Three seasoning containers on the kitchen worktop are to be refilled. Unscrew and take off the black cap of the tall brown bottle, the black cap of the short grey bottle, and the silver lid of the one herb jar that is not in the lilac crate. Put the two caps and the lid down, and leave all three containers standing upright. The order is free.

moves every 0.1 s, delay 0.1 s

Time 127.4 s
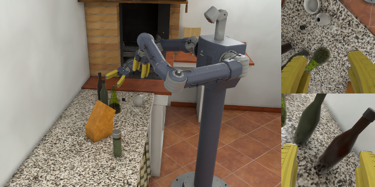C525 R443698732436529429424463554091e542656829 L497652660486595526560530426063e541629574

R488498511481514486500e514534497 L502488499484510504500
R487501510480514484500e513536494 L503491499483511504500
R487504505483511487500e507532491 L502500499486509502500
R490506500489506491500e502522491 L500505500492506501500
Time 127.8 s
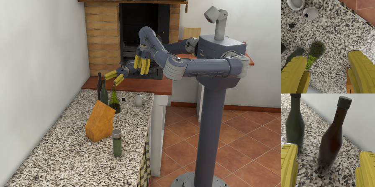C525 R438698735429524434430492571091e546666828 L498649660483598509548516414063e540616578

R495503498e500511495 L500503500
Re500504498 L501501499499501500500
hold
hold
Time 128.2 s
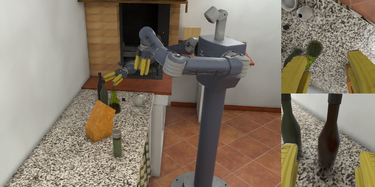C525 R437699735428524435433500574091e546672826 L498650660483598504544511411063e540612580

R495503496500499500500
R491505493500498500497
R489505491500497500500
R490505493500497500500
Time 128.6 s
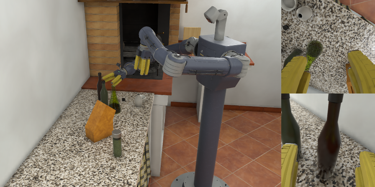C525 R434701732430524433431500572091e543670825 L497650660483598504544511411063e540612580

R490505494500498500500
R490506494500497499494
R488508492501496499500e477481488
R484509489501495500500
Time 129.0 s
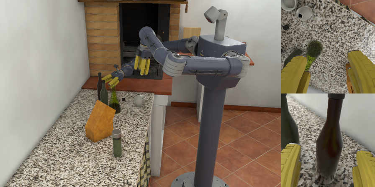C525 R429703729432523430428500570083e533659822 L498650660483598504544511411063e540612580

R486511485500495500494
R487510485500495499500
R490508486501496499500
R492505488501497500500
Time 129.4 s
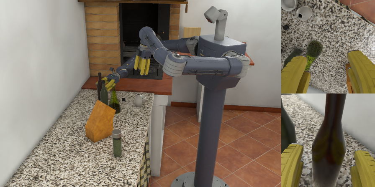C525 R423707723438524425423500564078e522654815 L498650660483598504544511411063e540612580

R495503492500498500500
R496501495500499500500
R497501497
R499501499
